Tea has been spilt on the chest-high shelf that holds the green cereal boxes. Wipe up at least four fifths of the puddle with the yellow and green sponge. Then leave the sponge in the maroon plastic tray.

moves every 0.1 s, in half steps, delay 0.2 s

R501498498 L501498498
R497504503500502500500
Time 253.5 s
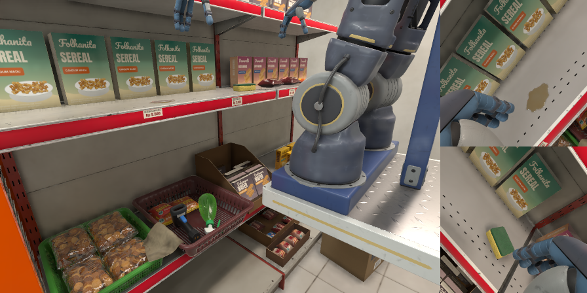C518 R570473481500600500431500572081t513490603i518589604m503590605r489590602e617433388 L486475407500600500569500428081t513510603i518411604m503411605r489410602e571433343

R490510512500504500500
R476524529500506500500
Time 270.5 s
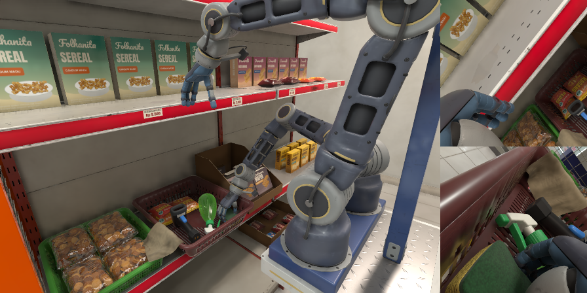C518 R505664469500600500418500443046t513508605i518567606m503566605r489568603e576555492 L486525407500600500569500428081t513510603i518411604m503411605r489410602e571483343

Rt500492500i500512500m500512500r500511500
Rt500493500i500510499m500510500
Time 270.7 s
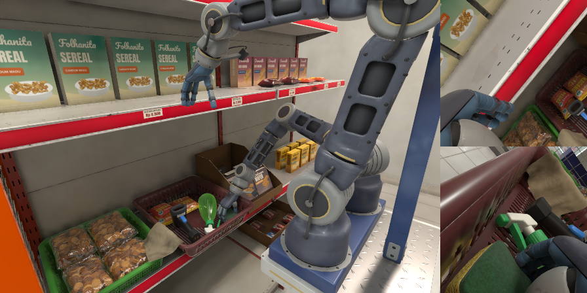C518 R505664469500600500418500443050t513506605i518569606m503569606r489570602e576555492 L486525407500600500569500428081t513510603i518411604m503411605r489410602e571483343

Rt500495500i500506499m500505500
R501492498t500498500i500502500
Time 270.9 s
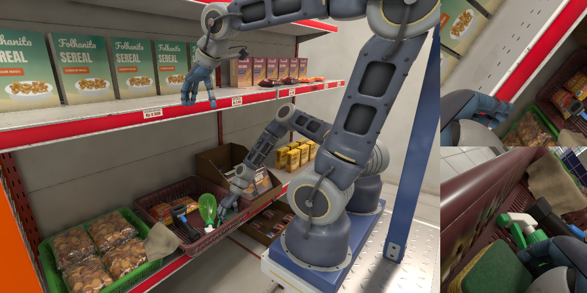C518 R505664469500600500418500443063t513501605i518577606m503577606r489577602e576555492 L486525407500600500569500428081t513510603i518411604m503411605r489410602e571483343

R501480498t500501500
R501462498t500501500i500499500
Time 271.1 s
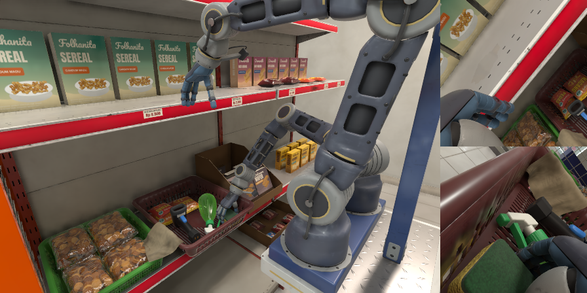C518 R505664469500600500418500443069t513498605i518580605m503580606r489580602e576555492 L486525407500600500569500428081t513510603i518411604m503411605r489410602e571483343

R501440498501500498500
R503418500
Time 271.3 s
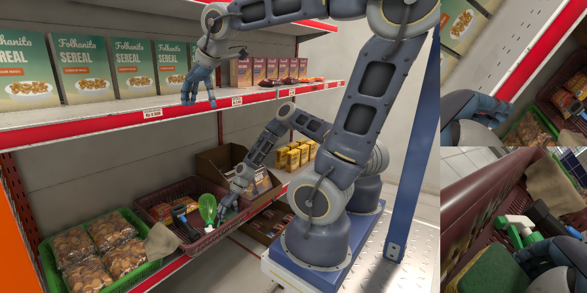C518 R505662469500600500418500443069t513499605i518580606m503580606r489580602e576553491 L486525407500600500569500428081t513510603i518411604m503411605r489410602e571483343

R501400498
R505394494
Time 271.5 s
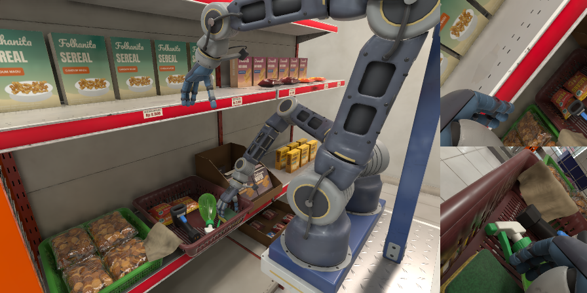C518 R505655469500600501418501443068t513499605i518579605m503580606r489580602e576548490 L486525407500600500569500428081t513510603i518411604m503411605r489410602e571483343

R515398482
R531408466
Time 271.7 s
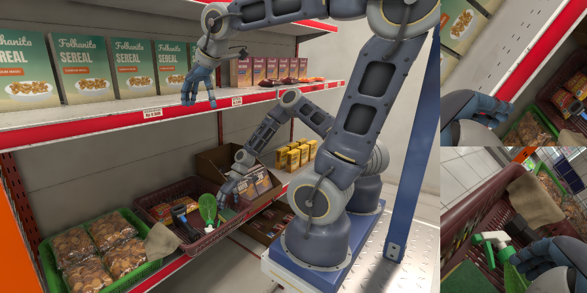C518 R505644469500600501417501444068t513499605i518579605m503580606r489580602e578539488 L486525407500600500569500428081t513510603i518411604m503411605r489410602e571483343

R548426449
R560446438
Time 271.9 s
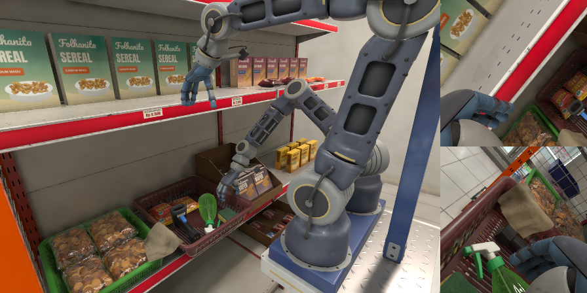C518 R507633466500600501418501443068t513499605i518579605m503580606r489580602e581529484 L486525407500600500569500428081t513510603i518411604m503411605r489410602e571483343

R564460433
R557468441
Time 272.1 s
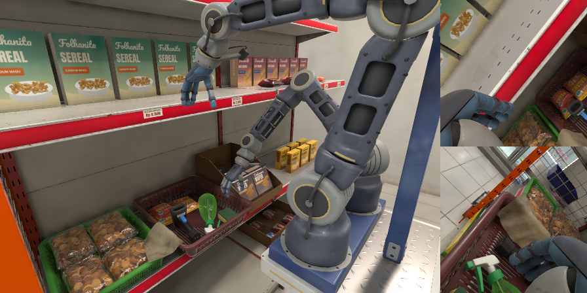C518 R513626460500600501418501443068t513499605i518579605m503580606r489580602e586521481 L486525407500600500569500428081t513510603i518411604m503411605r489410602e571483343

R542478457
R525486474
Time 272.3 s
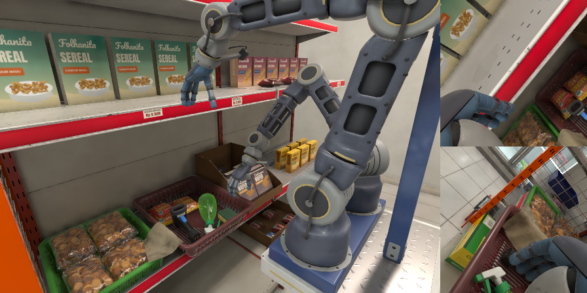C518 R519622453500600501418501443068t513499605i518579605m503580606r489580602e591516478 L486525407500600500569500428081t513510603i518411604m503411605r489410602e571483343

hold
hold
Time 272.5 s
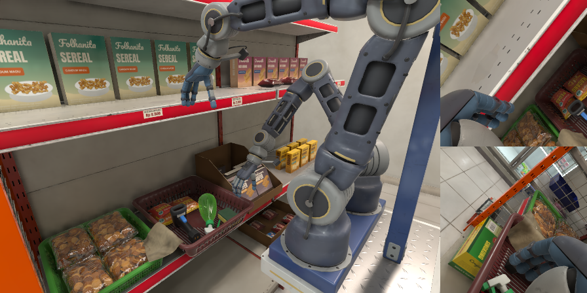C518 R523620450500600501418501443068t513499605i518579605m503580606r489580602e595512476 L486525407500600500569500428081t513510603i518411604m503411605r489410602e571483343

hold
hold
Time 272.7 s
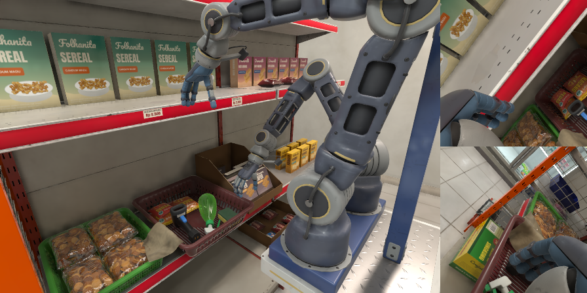C518 R524620449500600501418501443068t513499605i518579605m503580606r489580602e596512475 L486525407500600500569500428081t513510603i518411604m503411605r489410602e571483343

hold
hold
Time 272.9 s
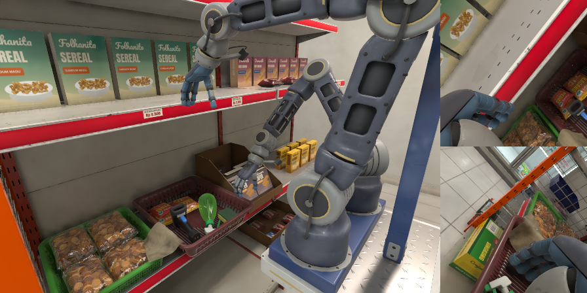C518 R524620449500600500418501443068t513499605i518579605m503580606r489580602e596512475 L486525407500600500569500428081t513510603i518411604m503411605r489410602e571483343

hold
hold
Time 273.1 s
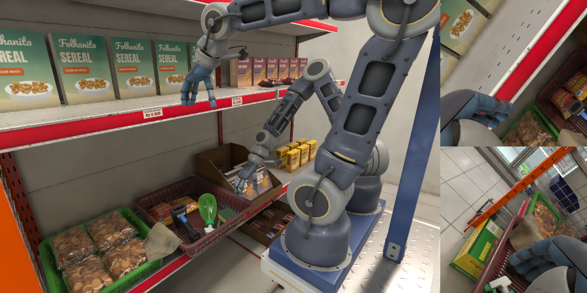C518 R524620449500600500418501443068t513499605i518579605m503580606r489580602e596512475 L486525407500600500569500428081t513510603i518411604m503411605r489410602e571483343

hold
hold
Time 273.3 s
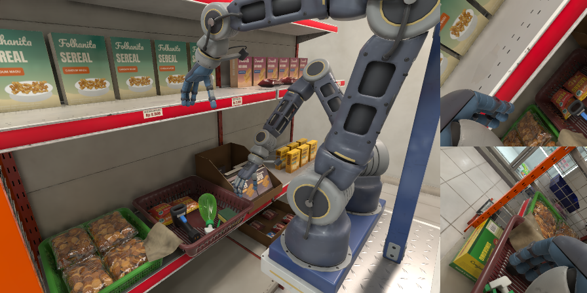C518 R524620449500600500418501443068t513499605i518579605m503580606r489580602e596512475 L486525407500600500569500428081t513510603i518411604m503411605r489410602e571483343

hold
hold
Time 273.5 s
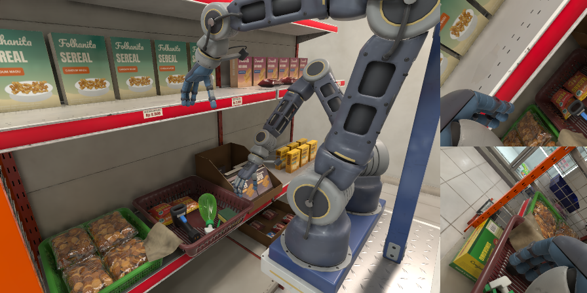C518 R524620449500600500418501443068t513499605i518579605m503580606r489580602e596512475 L486525407500600500569500428081t513510603i518411604m503411605r489410602e571483343

hold
hold
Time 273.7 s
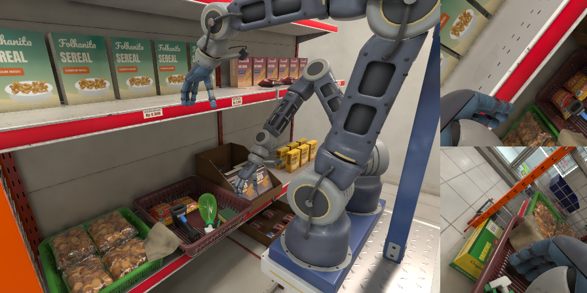C518 R524620449500600500418501443068t513499605i518579605m503580606r489580602e596512475 L486525407500600500569500428081t513510603i518411604m503411605r489410602e571483343

hold
hold
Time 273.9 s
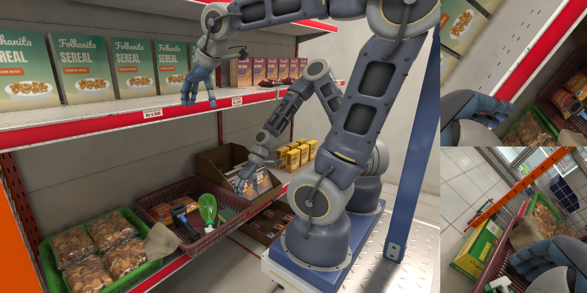C518 R524620449500600500418501443068t513499605i518579605m503580606r489580602e596512475 L486525407500600500569500428081t513510603i518411604m503411605r489410602e571483343

hold
hold
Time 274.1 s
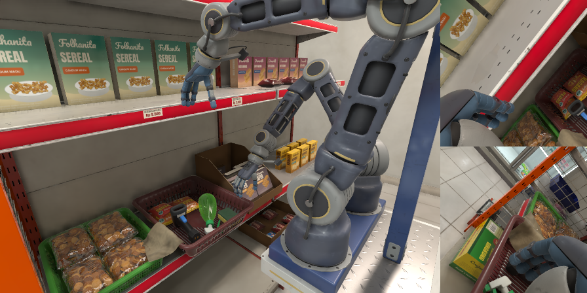C518 R524620449500600500418501443068t513499605i518579605m503580606r489580602e596512475 L486525407500600500569500428081t513510603i518411604m503411605r489410602e571483343

done
